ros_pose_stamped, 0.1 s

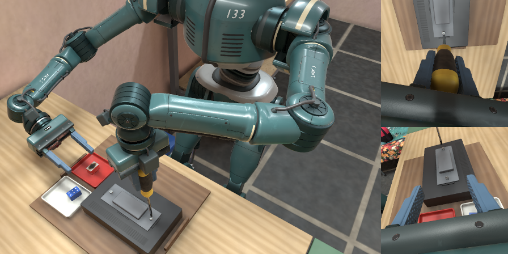R 530 -145 135, 0 93 -37, 100 0 -1, 66. L 525 85 224, 0 0 -100, -96 30 0, 29. Base. Camera 781 375 773, -58 -39 -72, -56 83 0
right_pose: {position: {x: 0.5298, y: -0.1450, z: 0.1351}, orientation: {x: -0.587, y: -0.584, z: -0.394, w: 0.399}}
right_gripper: {position: 0.0657}
left_pose: {position: {x: 0.5247, y: 0.0846, z: 0.2240}, orientation: {x: -0.593, y: 0.805, z: -0.001, w: 0.000}}
left_gripper: {position: 0.0288}
base: {forward: 0.0000, left: 0.0000, turn_left: 0.000}

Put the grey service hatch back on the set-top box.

right_pose: {position: {x: 0.5299, y: -0.1449, z: 0.1350}, orientation: {x: -0.587, y: -0.584, z: -0.394, w: 0.399}}
left_pose: {position: {x: 0.5266, y: 0.0835, z: 0.2244}, orientation: {x: -0.767, y: 0.641, z: -0.003, w: 0.001}}
left_gripper: {position: 0.0003}
base: {forward: -0.0002, left: 0.0002, turn_left: 0.000}
